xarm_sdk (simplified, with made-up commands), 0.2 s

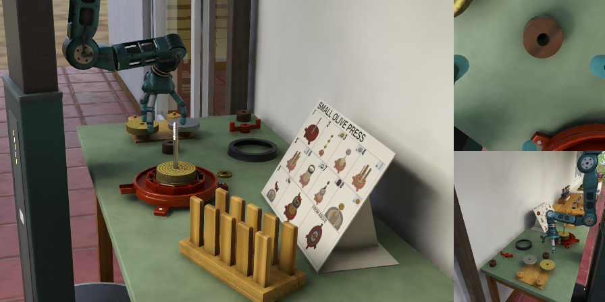R 259 29 110, -2 -8 -100, 30 -95 7, 127, tips 0 -72 153, 62 36 153, -62 36 153. Base. Camera -460 -1731 723, 45 82 -35, 88 -47 3
arm.set_servo_cartesian([258.9, 29.4, 110.1, 175.9, 2.3, 17.1])
arm.set_gripper_position(733)
arm.move_thumb(0.0, -72.1, 152.5)
arm.move_index(62.3, 36.0, 152.5)
arm.move_middle(-62.3, 36.0, 152.7)
base.move(0.0, 0.0, 0.0)

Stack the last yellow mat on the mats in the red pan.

arm.set_servo_cartesian([256.9, 58.4, 106.9, 175.7, 1.8, 26.3])
arm.set_gripper_position(734)
arm.move_thumb(0.0, -72.2, 152.5)
arm.move_index(62.9, 35.7, 152.4)
arm.move_middle(-62.2, 36.2, 152.8)
